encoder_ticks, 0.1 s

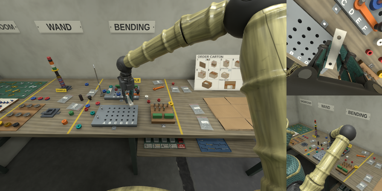R joints 131 1 52 95 -44 -59 33, 679 175 878, 0 0 -100, 54 -84 0, 25. Torso joints 458. Base. Head 7 37. Camera 137 11 1321, 79 10 -60, 12 -99 0
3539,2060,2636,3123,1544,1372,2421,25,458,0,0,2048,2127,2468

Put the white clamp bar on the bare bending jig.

3555,1997,2645,3107,1584,1388,2541,2,459,0,0,2048,2127,2468
